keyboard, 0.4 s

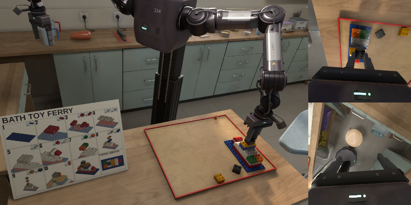R -510 417 1069, 0 100 0, -80 0 61, 110. L 482 649 707, 0 100 1, -94 0 -35, 25. Base. Camera 779, 5 57 82, 100 -8 0

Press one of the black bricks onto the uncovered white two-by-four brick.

L> d13 f4 s21 e3 x6
